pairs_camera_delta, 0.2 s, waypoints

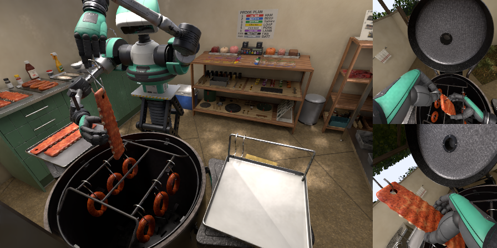R -280 14 668, 99 8 -10, -13 55 -82, 62, tips 14 4 125, 21 80 125, 4 81 125, -13 81 122, -27 79 109. L -289 -179 546, -19 83 52, -17 -55 82, 0, tips 13 -43 124, 17 -52 125, 6 -44 67, -10 -42 59, -22 -40 54. Base. Camera 1566, -6 -83 -56

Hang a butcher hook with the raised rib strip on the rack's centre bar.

R: position x=+1 y=-1 z=+0 grip=-13 thumb thumb_x=+0 thumb_y=-1 thumb_z=+0 index index_x=+0 index_y=-1 index_z=+0 middle middle_x=+0 middle_y=-1 middle_z=+0 ring ring_x=+0 ring_y=-1 ring_z=+0 little little_x=+0 little_y=+0 little_z=+0 | L: position x=+0 y=-1 z=+0 thumb thumb_x=+2 thumb_y=-6 thumb_z=-2 index index_x=+1 index_y=+5 index_z=-2 middle middle_x=+0 middle_y=+0 middle_z=+0 ring ring_x=+0 ring_y=+0 ring_z=-1 little little_x=+0 little_y=+0 little_z=+0 | base forward=+0 left=+0 turn_left=+0.0
